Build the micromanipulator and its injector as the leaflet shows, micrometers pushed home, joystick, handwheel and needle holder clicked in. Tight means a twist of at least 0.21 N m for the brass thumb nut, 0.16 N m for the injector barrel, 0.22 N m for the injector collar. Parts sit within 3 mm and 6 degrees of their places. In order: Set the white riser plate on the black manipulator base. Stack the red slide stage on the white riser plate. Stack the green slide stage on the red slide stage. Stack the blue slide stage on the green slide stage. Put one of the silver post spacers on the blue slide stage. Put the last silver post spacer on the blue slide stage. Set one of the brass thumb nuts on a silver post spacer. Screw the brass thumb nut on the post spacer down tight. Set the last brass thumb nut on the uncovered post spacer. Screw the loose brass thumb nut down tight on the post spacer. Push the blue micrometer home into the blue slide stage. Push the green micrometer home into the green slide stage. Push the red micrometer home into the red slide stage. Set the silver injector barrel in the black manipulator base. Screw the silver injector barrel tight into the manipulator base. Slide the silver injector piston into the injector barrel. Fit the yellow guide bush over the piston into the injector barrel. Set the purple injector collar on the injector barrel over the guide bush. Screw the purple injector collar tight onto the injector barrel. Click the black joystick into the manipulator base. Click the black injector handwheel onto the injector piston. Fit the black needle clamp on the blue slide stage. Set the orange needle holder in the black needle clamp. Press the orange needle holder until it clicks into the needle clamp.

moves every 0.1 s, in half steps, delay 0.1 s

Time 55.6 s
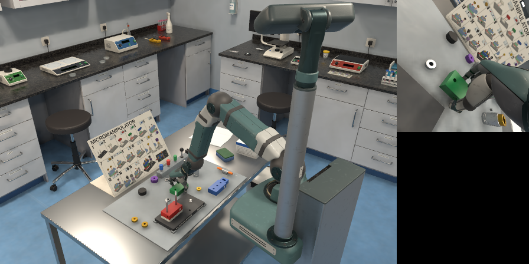C529 R474769601510598515418500557037t515511624i515583626m506543574e518635554

Rt500504500i500495500
Rt500503500i500495500
Rt500503500i500495500
Rt500503500i500495500
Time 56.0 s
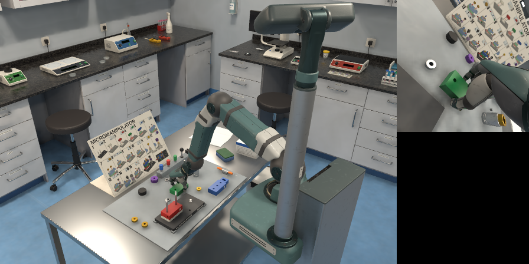C529 R474769601510598515418500557030t515515624i515578626m506543574e518635554

Rt500504500i500499500
Rt500504500
Rt500502500i500496500
Rt501505500i501491499m500500498
Rt501509499i501487498m500500497
R500500500499502502500m500500497
R502502501492514508500t500511498i501488498m500500497
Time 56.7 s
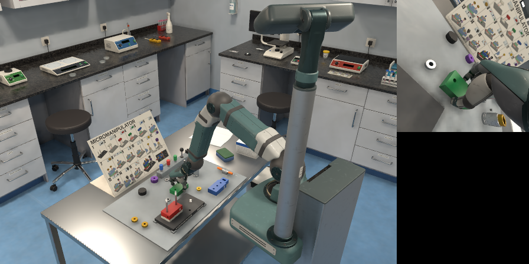C529 R474769601510598514418500557028t515517624i515576625m506543571e518635554

R503502503484528513500m500500497
R505500504480538517500m500500497
R505500504479540519500t503511499m500500497
R507500505482540523500
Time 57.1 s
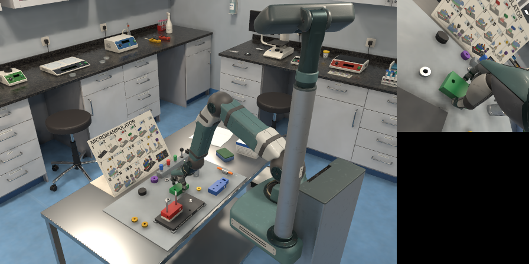C529 R474769601498600499437500578028t513517624i515576625m506543567e519636555

R507500505484540523500t504511499m500500497
R507502503484538523500
R507502503486534522500
R506500502492522514500m500501498
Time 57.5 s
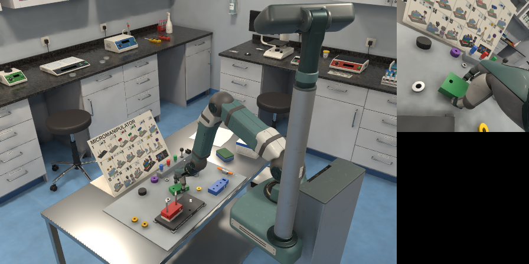C529 R474769601481598492459500591028t515517624i515576625m506543565e520636556

R504498502
R501480498500500500500
R500458489501496498500
R496434464502490496500
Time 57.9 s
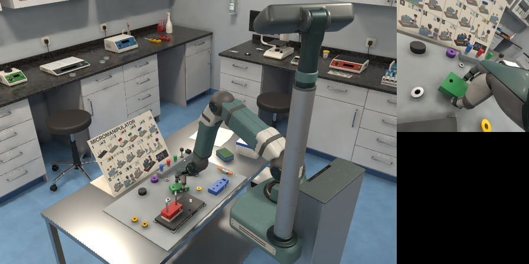C529 R474764600480598491459500591028t516517624i515576625m506544563e521633555

R492416438502482494500
R489408417505478493500
R488408406505474493500
R485410398503472493500
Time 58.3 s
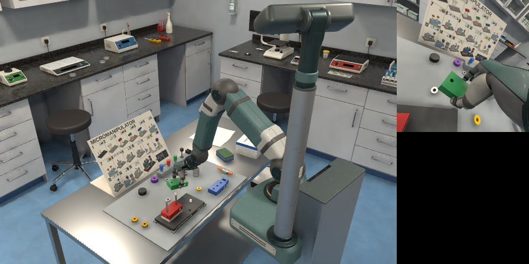C529 R473745583486599492444499583028t516517624i515576625m506544563e522615544

R484412393503470493500t499511499m500501499
R485418387505468493500
R484430385505466493500
R485460396505468493500
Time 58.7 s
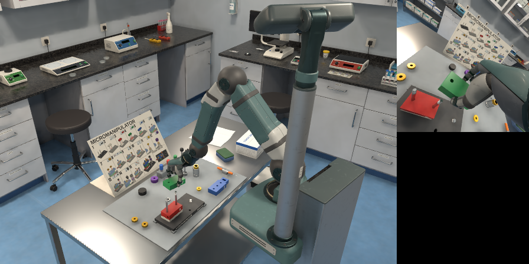C529 R470731563492599493429499570029t515517625i515576625m506545562e527599527

R485492418503472493500
R488510451502484496500
R494516478
R497512492
